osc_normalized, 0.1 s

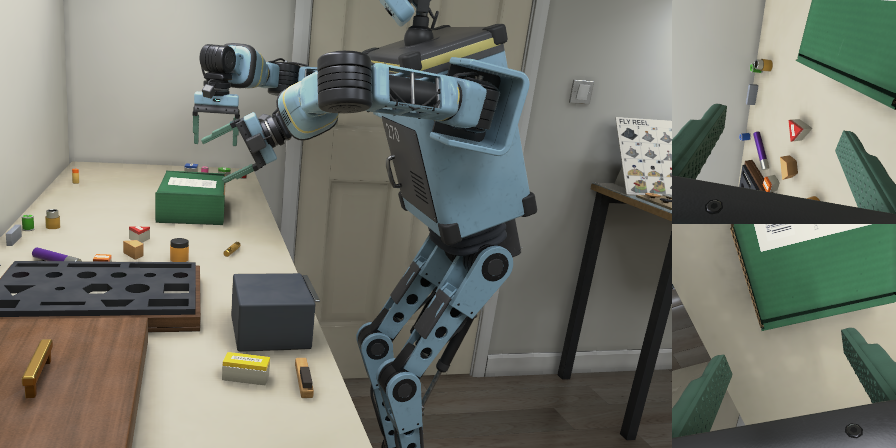R 550 -189 164, 0 0 -100, 100 -7 0, 88. L 557 72 164, 86 -6 -50, -50 4 -87, 88. Base. Camera 630 1442 434, -24 -93 -28, -97 23 9

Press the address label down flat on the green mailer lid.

done
